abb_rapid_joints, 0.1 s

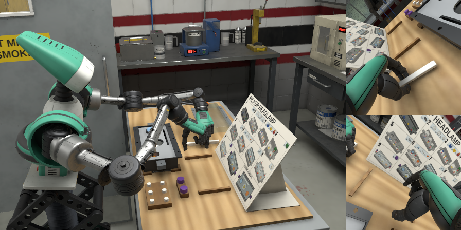R joints 87 46 -63 112 55 -92 59, 549 -141 134, 1 1 -100, 100 -5 1, 46, tips 15 5 125, 15 89 126, 6 44 75, -10 40 66, -21 39 60. L joints 80 20 -51 49 95 -85 -70, 627 90 31, 0 -10 -100, 3 99 -10, 17, tips 15 -31 124, 24 -63 125, 7 -63 125, -10 -40 67, -21 -39 60. Torso joints 208. Base. Camera 293 -1270 773, 14 91 -40, 99 -16 -3
T_ROB_R: MoveAbsJ [87.0,46.3,-62.6,111.9,54.9,-91.9,59.5], vmax, fine, tool0;
T_ROB_R: g_MoveTo 46.2;
T_ROB_R: Set_thumb [15.2,5.0,124.7];
T_ROB_R: Set_index [14.9,88.7,125.6];
T_ROB_R: Set_middle [5.9,43.8,74.6];
T_ROB_R: Set_ring [-9.9,40.2,66.4];
T_ROB_R: Set_little [-20.8,38.8,59.5];
T_ROB_L: MoveAbsJ [80.1,20.1,-51.4,49.4,95.2,-85.4,-70.0], vmax, fine, tool0;
T_ROB_L: g_MoveTo 16.9;
T_ROB_L: Set_thumb [15.2,-30.9,124.2];
T_ROB_L: Set_index [23.8,-62.6,125.5];
T_ROB_L: Set_middle [6.6,-62.9,125.3];
T_ROB_L: Set_ring [-9.7,-40.3,66.5];
T_ROB_L: Set_little [-21.3,-39.1,59.8];
Set_torso [207.8];
Set_base [0.0,0.0,0.0];

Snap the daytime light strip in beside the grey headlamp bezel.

T_ROB_R: g_MoveTo 46.5;
T_ROB_R: Set_thumb [15.1,4.7,124.7];
T_ROB_R: Set_index [15.0,88.9,125.6];
T_ROB_R: Set_middle [6.0,43.8,74.7];
T_ROB_R: Set_ring [-9.9,40.2,66.6];
T_ROB_R: Set_little [-20.8,38.9,58.7];
T_ROB_L: MoveAbsJ [80.2,19.9,-51.4,49.3,95.2,-85.5,-70.0], vmax, fine, tool0;
T_ROB_L: g_MoveTo 9.3;
T_ROB_L: Set_thumb [15.2,-34.3,124.2];
T_ROB_L: Set_index [23.8,-57.6,125.5];
T_ROB_L: Set_middle [6.6,-57.9,125.3];
T_ROB_L: Set_ring [-9.8,-40.3,66.7];
T_ROB_L: Set_little [-21.0,-39.1,60.2];
Set_base [0.1,0.0,0.0];
